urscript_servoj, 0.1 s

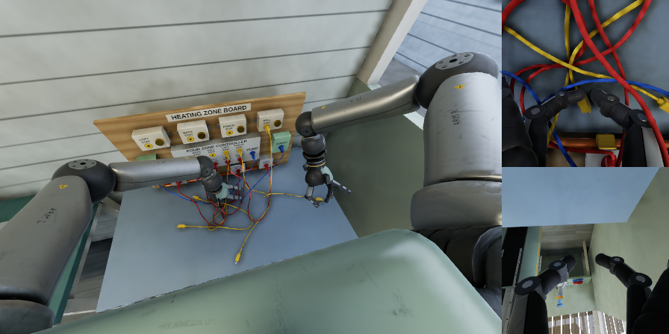R joints 104 44 -136 107 -79 25 -132, 328 -347 187, -57 -14 -81, 13 -99 8, 25, tips 0 -22 145, 23 102 129, 0 21 146, -23 103 129. L joints 73 13 -113 81 -55 -22 61, 529 34 19, 20 -3 -98, 10 100 -1, 7, tips 0 16 142, 23 -100 132, 0 -8 141, -23 -102 129. Torso joints 857. Base. Camera 128 -20 775, 58 -14 -80, -24 -97 0
servoj([1.8226, 0.7626, -2.3738, 1.8726, -1.3849, 0.4310, -2.3117]) # right
rq_move(204) # right
set_thumb([0.000, -0.022, 0.145]) # right
set_index([0.023, 0.102, 0.129]) # right
set_middle([0.000, 0.021, 0.146]) # right
set_ring([-0.023, 0.103, 0.129]) # right
servoj([1.2799, 0.2267, -1.9667, 1.4164, -0.9581, -0.3903, 1.0648]) # left
rq_move(241) # left
set_thumb([0.000, 0.016, 0.142]) # left
set_index([0.023, -0.100, 0.132]) # left
set_middle([0.000, -0.008, 0.141]) # left
set_ring([-0.023, -0.102, 0.129]) # left
set_torso([0.857])
set_base([0.000, 0.000, 0.0000])

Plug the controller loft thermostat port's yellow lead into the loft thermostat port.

rq_move(205) # right
set_thumb([0.000, -0.022, 0.144]) # right
servoj([1.2794, 0.2251, -1.9705, 1.4144, -0.9604, -0.3926, 1.0624]) # left
rq_move(156) # left
set_thumb([0.000, 0.030, 0.146]) # left
set_index([0.023, -0.104, 0.128]) # left
set_middle([0.000, -0.038, 0.148]) # left
